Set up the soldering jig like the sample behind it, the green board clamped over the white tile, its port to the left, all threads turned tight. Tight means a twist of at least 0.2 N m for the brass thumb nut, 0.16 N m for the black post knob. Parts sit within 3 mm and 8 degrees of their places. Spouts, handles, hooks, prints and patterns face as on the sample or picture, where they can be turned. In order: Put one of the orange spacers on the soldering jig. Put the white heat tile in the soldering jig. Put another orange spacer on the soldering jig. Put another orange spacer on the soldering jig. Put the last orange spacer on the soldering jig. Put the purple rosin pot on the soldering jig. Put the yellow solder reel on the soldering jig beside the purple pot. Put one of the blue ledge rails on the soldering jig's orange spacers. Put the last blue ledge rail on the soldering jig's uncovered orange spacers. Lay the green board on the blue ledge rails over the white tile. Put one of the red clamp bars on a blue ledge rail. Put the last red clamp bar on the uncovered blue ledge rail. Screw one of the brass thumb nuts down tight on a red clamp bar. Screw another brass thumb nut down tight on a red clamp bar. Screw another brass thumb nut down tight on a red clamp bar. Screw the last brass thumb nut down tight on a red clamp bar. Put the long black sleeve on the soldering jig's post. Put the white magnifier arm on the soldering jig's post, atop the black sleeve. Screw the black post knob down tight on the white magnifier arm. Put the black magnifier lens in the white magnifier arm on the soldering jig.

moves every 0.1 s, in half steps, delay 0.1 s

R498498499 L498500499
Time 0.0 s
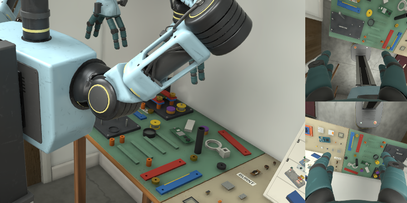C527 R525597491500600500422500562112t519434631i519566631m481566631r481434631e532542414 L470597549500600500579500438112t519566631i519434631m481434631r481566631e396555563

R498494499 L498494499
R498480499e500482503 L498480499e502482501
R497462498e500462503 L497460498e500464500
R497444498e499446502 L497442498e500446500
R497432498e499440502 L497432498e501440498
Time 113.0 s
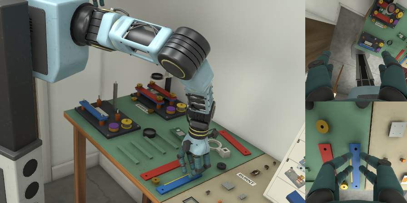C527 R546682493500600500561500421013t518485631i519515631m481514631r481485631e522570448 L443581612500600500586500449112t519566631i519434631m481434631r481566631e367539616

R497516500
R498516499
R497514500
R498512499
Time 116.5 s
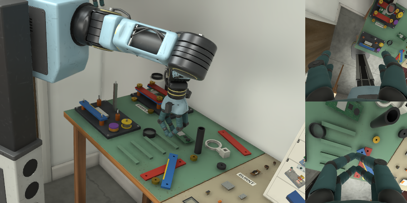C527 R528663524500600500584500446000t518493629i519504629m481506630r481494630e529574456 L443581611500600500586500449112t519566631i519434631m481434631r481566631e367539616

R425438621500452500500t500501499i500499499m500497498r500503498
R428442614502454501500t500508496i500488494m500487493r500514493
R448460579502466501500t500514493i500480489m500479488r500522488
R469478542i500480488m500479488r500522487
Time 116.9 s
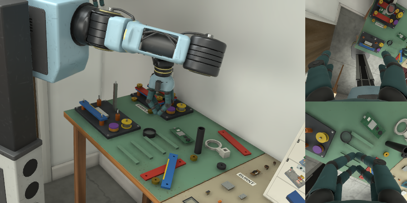C527 R517654543500600499595499469000t518493630i519505631m481506631r481494631e539579473 L443581612500600500586500449112t519566631i519434631m481434631r481566631e367539616

Rt500506497i500490495m500489494r500511494
Rt500501500i500498499m500496498r500503498
Rm500497498
Rt500501499
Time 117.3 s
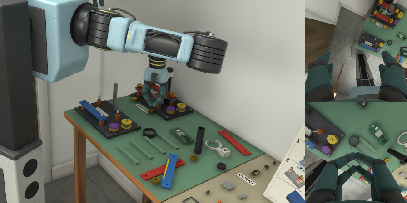C527 R513651549500600500597500477000t518493630i519505630m481506631r481495631e541580479 L442581612500600500586500449112t519566631i519434631m481434631r481566631e367539616

R498498499t500501499r500504498
R499488494t500499499i500501499m500500499r500500499
R503476487500498500500t500494500i500508500m500506500r500493500
R513480467t500490501i500512501m500511501r500488501
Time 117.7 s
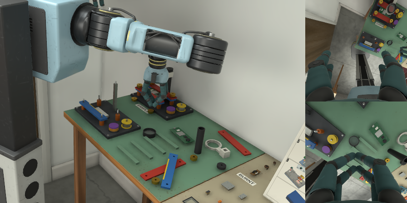C527 R514651549500600500597500477000t518492630i519506630m481507630r481494631e541579479 L443581612500600500586500449112t519566631i519434631m481434631r481566631e367539616

R523494445500496500500i500512501m500511501r500488501
R538524420500492500500i500507501r500492501
R547554399500488500500i500503500m500503500r500497500
R554578387498486499500
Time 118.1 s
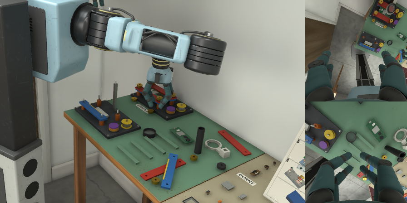C527 R517649542500600500598500479018t518483631i519517631m481517631r481483632e538577470 L442581612500600500586500449112t519566631i519434631m481434631r481566631e367539616

R555592385498486499500
R552596388500486497500t500501500
R547594395500486497500m500499500
R541586410500488497500i500499500r500501500e478492473
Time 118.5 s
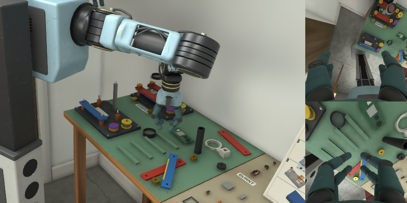C527 R526663524499600500599501487020t518482631i519518631m481518631r481482631e530573456 L442581611500600500586500449112t519566631i519434631m481434631r481566631e367539616

R531576428e490502490
R520564452500496500500
R510550475500498500500
R503532490
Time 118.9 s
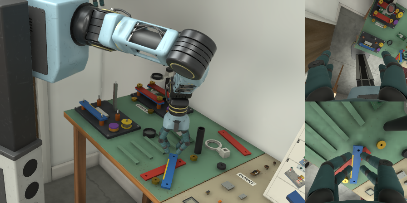C527 R532676512500600500600500492018t518483631i519517631m481517631r481483631e527572453 L443581611500600500586500449112t519566631i519434631m481434631r481566631e367539616

R500516497
hold
hold
hold
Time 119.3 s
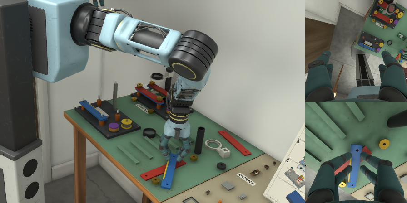C527 R532680511500600500600500493018t518483631i519517631m481517631r481483631e529573455 L443581612500600500586500449112t519566631i519434631m481434631r481566631e367539616

hold
R497504500
R497510500
R497516500
R496518499
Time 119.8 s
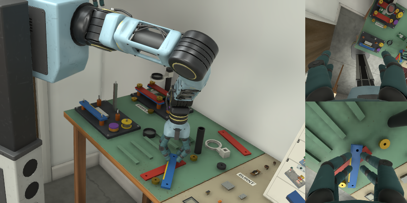C527 R532681511500600500600500493018t518483631i519517631m481517631r481483631e529573455 L443581612500600500586500449112t519566631i519434631m481434631r481566631e367539616

R496516499
R498514499
R498510499
R498508499
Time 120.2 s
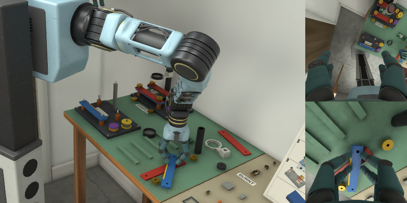C527 R532684511500600500600500493018t518483631i519517631m481517631r481483631e530574457 L443581612500600500586500449112t519566631i519434631m481434631r481566631e367539616

hold
hold
Rt500505500i500495500m500495500r500504500
hold
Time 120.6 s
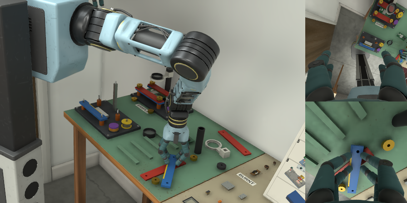C527 R532684511500600500600500492018t518483631i519517631m481517631r481484631e530574457 L442581612500600500586500449112t519566631i519434631m481434631r481566631e367539616

Rt500505500m500495500
Rt500505500i500494500m500495500r500505500
Rt500501500i500499500m500495500r500504500
Rm500494500r500499500
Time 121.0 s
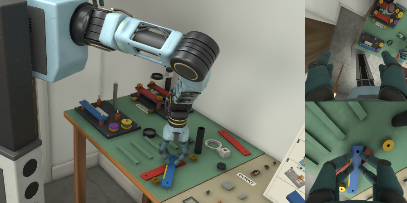C527 R532684511500600500600500492013t518487632i519515632m481512631r481487631e530574457 L442581612500600500586500449112t519566631i519434631m481434631r481566631e367539616

Rt500503499i500496499m500498499r500502499
Rt500509496i500488495m500489495r500511495
R498508499t500515494i500479491m500481490r500520491
Rt500519491i500474487m500476487r500525487
hold
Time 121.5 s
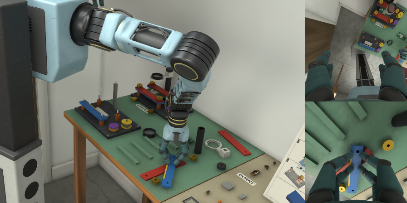C527 R532684511500600500600500492012t518487631i519515631m481511631r481487631e530574457 L442581612500600500586500449112t519566631i519434631m481434631r481566631e367539616

hold
R498488499
R496468502500498500500
R486436514500494500500
R471410533500488500500r500511494
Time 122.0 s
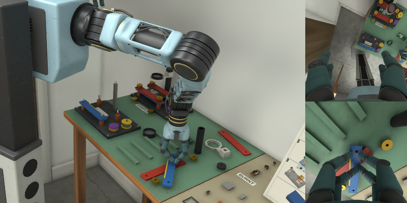C527 R532682511500600500600500493012t519485632i519513631m481510631r481501625e530574456 L443581612500600500586500449112t519566631i519434631m481434631r481566631e367539616

R447400560500482500500
R429402584500478500500
R417412602500474500500
R409424612500472500500
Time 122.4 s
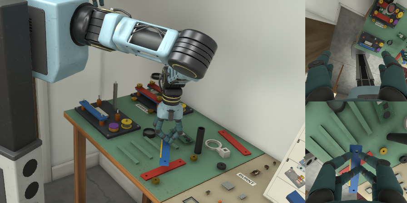C527 R524667521500600500600500502012t519485632i519513631m481510631r481501625e528572454 L442581611500600500586500449112t519566631i519434631m481434631r481566631e367539616

R404432618500468500500
R401438618500468500500
R400444620500466500500e557544657
R397448620500466500500e544538677
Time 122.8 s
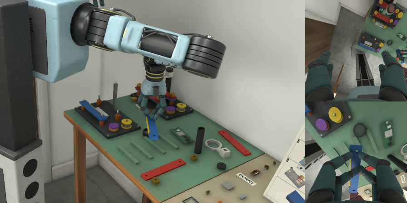C527 R510656539500600500598500519012t519485632i519513631m481510631r481501625e537578469 L443581612500600500586500449112t519566631i519434631m481434631r481566631e367539616

R398452623500464500500e528530688
R398458623500464500500e508518693
R396464625500464500500e488516689
R395470623502464501500e466514682
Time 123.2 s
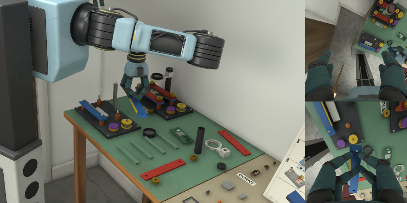C527 R494649559500600499593500537012t519485632i519513631m481510631r481501625e543584498 L443581612500600500586500449112t519566631i519434631m481434631r481566631e367539616

R394480625502466501500e452510671
R394490625502466501500
R394508625502468501500
R399528622502470501500
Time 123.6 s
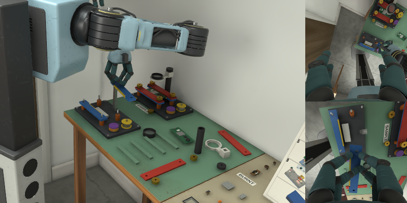C527 R478646579501600499584500554012t519485632i519513631m481510631r481501625e536586526 L442581612500600500586500449112t519566631i519434631m481434631r481566631e367539616

R413556604502474501500
R429578584502478501500
R453590557504482501500
R474592533504486501500
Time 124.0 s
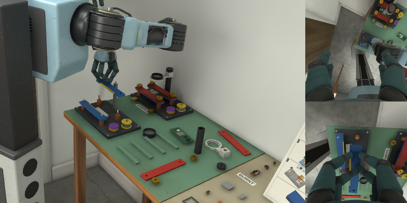C527 R464655595501600498576501565012t519485632i519513631m481510631r481501625e522589545 L442581612500600500586500449112t519566631i519434631m481434631r481566631e367539616

R489578514
R498562503
R500538500
hold
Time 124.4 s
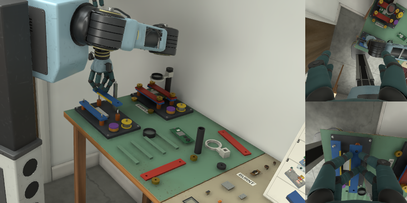C527 R462667598500600499573500569012t519485632i519513631m481510631r481501625e517595548 L442581612500600500586500449112t519566631i519434631m481434631r481566631e367539616

hold
hold
hold
hold
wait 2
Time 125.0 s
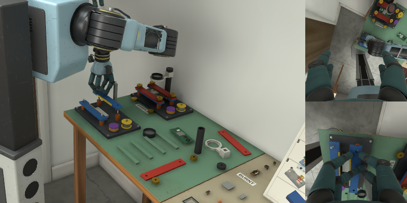C527 R462668599500600500573500569012t519485632i519513631m481510631r481501625e516596548 L442581612500600500586500449112t519566631i519434631m481434631r481566631e367539616

R504500495
hold
hold
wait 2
R498502496
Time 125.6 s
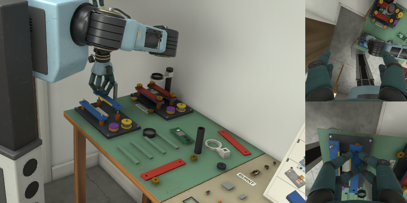C527 R462668598500600500573500569012t519485632i519513631m481510631r481501625e517596548 L442581612500600500586500449112t519566631i519434631m481434631r481566631e367539616

R499506494
R499510494
R498512496
R500514497
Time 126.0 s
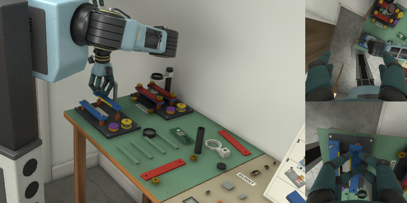C527 R462670598500600500573500569012t519485632i519513631m481510631r481501625e517597547 L442581612500600500586500449112t519566631i519434631m481434631r481566631e367539616

R500516497
R500520497
R500526497
R501530498
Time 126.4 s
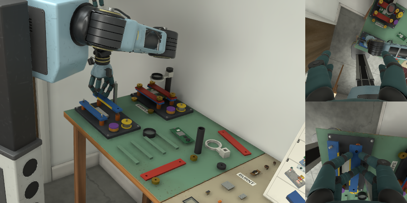C527 R462671598500600501573500569012t519485632i519513631m481510631r481501625e516597547 L442581611500600500586500449112t519566631i519434631m481434631r481566631e367539616

R501534498
R501536498
R500500503500500500500
hold
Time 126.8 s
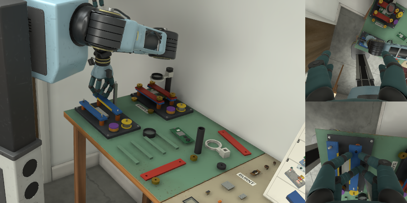C527 R462671598499600502573499568012t519484632i519512629m481509631r481501625e517598547 L442581611500600500586500449112t519566631i519434631m481434631r481566631e367539616

hold
hold
hold
hold
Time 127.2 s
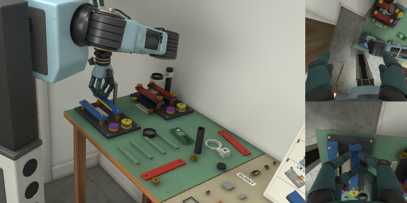C527 R462671598499600502573499568012t519484632i519512630m481509631r481501625e517598547 L442581612500600500586500449112t519566631i519434631m481434631r481566631e367540616

R498500499
Rm500479488r500508495
R500498497
Rm500478488r500508496
R500494497
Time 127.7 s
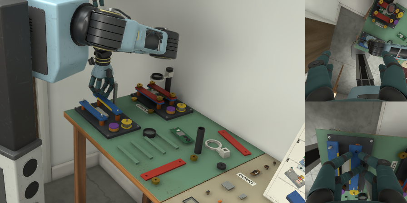C527 R462671598499600502573499568012t519484632i519512630m481510631r481501624e517598547 L442581612500600500586500449112t519566631i519434631m481434631r481566631e367539616

hold
R501492498 L500500497
hold
hold
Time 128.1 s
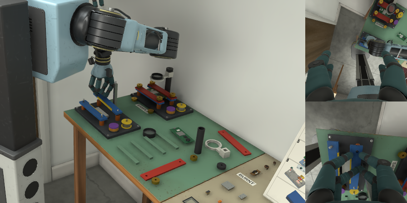C527 R462670598499600502573499568012t519486632i519514631m481509631r481500625e517597547 L442581612500600500586500449112t519566631i519434631m481434631r481566631e367539616

R498498499
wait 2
R499500502497500498500
R499502504494502495500
R498502506494504495500
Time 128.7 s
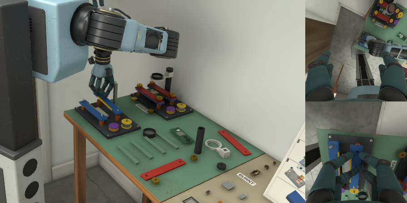C527 R462670598500600501573499568012t519486632i519514631m481509631r481500625e517597547 L442581612500600500586500449112t519566631i519434631m481434631r481566631e367539616

R499502504495502496500
R498500503497502498500
hold
hold
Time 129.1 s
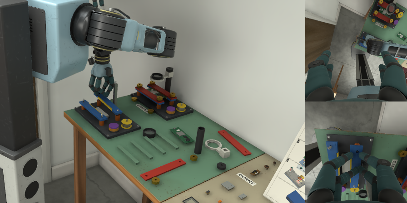C527 R462671598502600498575500567012t519486632i519514631m481509631r481500625e515597549 L442581612500600500586500449112t519566631i519434631m481434631r481566631e367539616

hold
R497500500
R494504501
R494506501
R496508502
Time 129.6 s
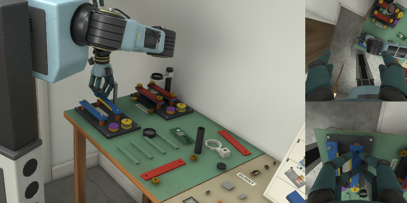C527 R462671598502600497575500566012t519486632i519514631m481509631r481500625e515597549 L442581612500600500586500449112t519566631i519434631m481434631r481566631e367539616

R497510500
R497512500
R497514500
R499514502
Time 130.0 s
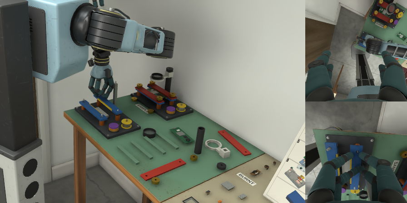C527 R462673598502600497575500566012t518486631i519514631m481509631r481500625e514598549 L442581612500600500586500449112t519566631i519434631m481434631r481566631e367539616

R499514502
R499514502
hold
R499514502500500500500
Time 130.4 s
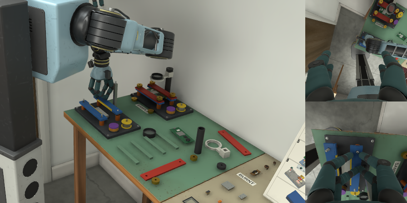C527 R462674598502600498575500566012t518486631i519514631m481509631r481500625e514599549 L442581611500600500586500449112t519566631i519434631m481434631r481566631e367539616

hold
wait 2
R499506502
R499500502
R499496502
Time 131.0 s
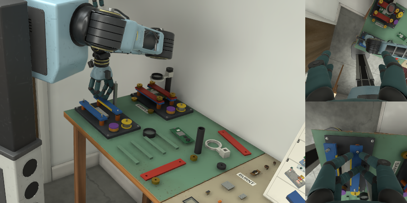C527 R462674598502600498575500566012t518486631i519514631m481509631r481500625e514599549 L442581611500600500586500449112t519566631i519434631m481434631r481566631e367540616

R499492502
hold
R497492500
hold
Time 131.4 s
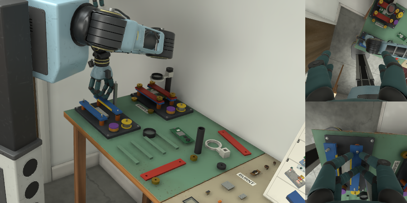C527 R462673598502600497575500566012t518486631i519514631m481509631r481500625e514598549 L442581612500600500586500449112t519566631i519434631m481434631r481566631e367540616

hold
hold
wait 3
R500504500502500501500
R500510500
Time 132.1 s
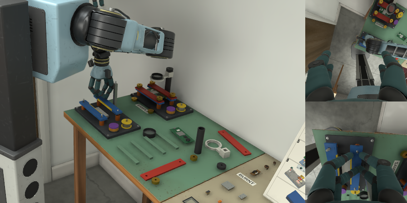C527 R462673598502600497575500566012t518486631i519514631m481509631r481500625e514598549 L442581612500600500586500449112t519566631i519434631m481434631r481566631e367539616

R500514500
R499514502501500498500
R497514500
hold
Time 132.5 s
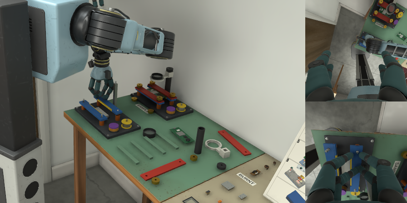C527 R462674598502600498576500565012t518486631i519514631m481509631r481500625e514599549 L442581611500600500586500449112t519566631i519434631m481434631r481566631e367539616

hold
hold
R500506500
R500500500
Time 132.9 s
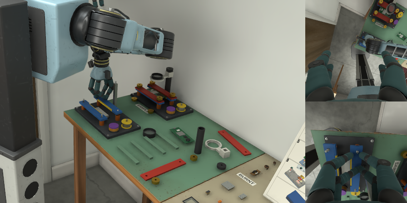C527 R462674598502600498576499565012t518486631i519514631m481509631r481500625e514599549 L442581611500600500586500449112t519566631i519434631m481434631r481566631e367540616

R500494500
R500490500
hold
hold
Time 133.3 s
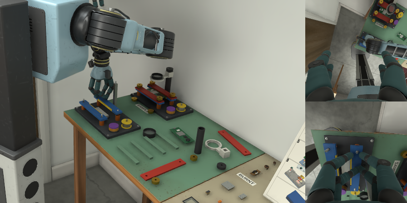C527 R462673598502600498576500565012t518486631i519514631m481509631r481500625e514598549 L442581612500600500586500449112t519566631i519434631m481434631r481566631e367540616

hold
hold
R497498500
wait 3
R498500499
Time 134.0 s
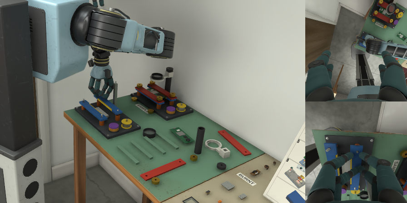C527 R462673598503600498576500565012t518487631i519514631m481509631r481500625e514598549 L442581612500600500586500449112t519566631i519434631m481434631r481566631e367539616

R498506499
R498510499
R498514499
R498514499
R498514499
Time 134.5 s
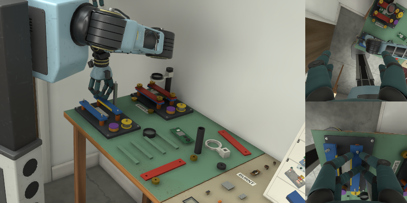C527 R462674598503600498576499565012t518487631i519514631m481509631r481500625e514598549 L442581612500600500586500449112t519566631i519434631m481434631r481566631e367539616

hold
hold
hold
R498506499
R498500499
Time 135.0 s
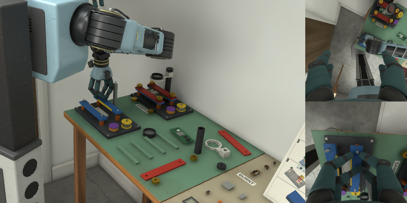C527 R462674598502600499576499565012t518487631i519515631m481509631r481500625e514599549 L442581611500600500586500449112t519566631i519434631m481434631r481566631e367540616

R498496499
R498492499
R498490499
hold
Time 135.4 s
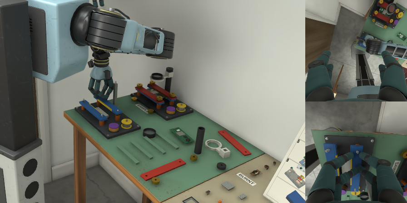C527 R462674598503600498576500565012t518487631i519515632m481509631r481500625e514598549 L442581612500600500586500449112t519566631i519434631m481434631r481566631e367540616

hold
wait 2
R500500500
R500500500500502500500
R500506500
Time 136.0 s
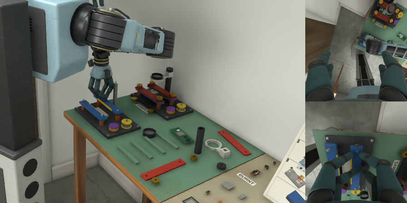C527 R462673598503600498576500565012t518487631i519515632m481509631r481500625e514598549 L442581612500600500586500449112t519566631i519434631m481434631r481566631e367539616

R500510500
R498514499
R498516499
hold
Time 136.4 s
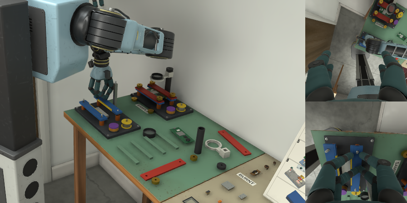C527 R462674598503600498577499564012t518487631i519515631m481509631r481500625e514598549 L442581612500600500586500449112t519566631i519434631m481434631r481566631e367539616

hold
hold
R500508500
R500500500
R500496500
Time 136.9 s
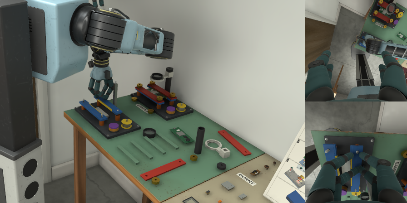C527 R462674598502600498577499564012t518487631i519515632m481509631r481500625e514599549 L442581611500600500586500449112t519566631i519434631m481434631r481566631e367540616

R498492499
R498490499
hold
hold
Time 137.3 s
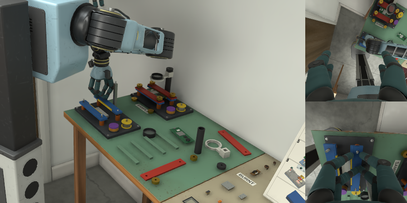C527 R462673598502600497577500564012t518487631i519515632m481509631r481500625e514598549 L442581612500600500586500449112t519566631i519434631m481434631r481566631e367540616

hold
hold
R498498499502502501500
R500500497502504501500
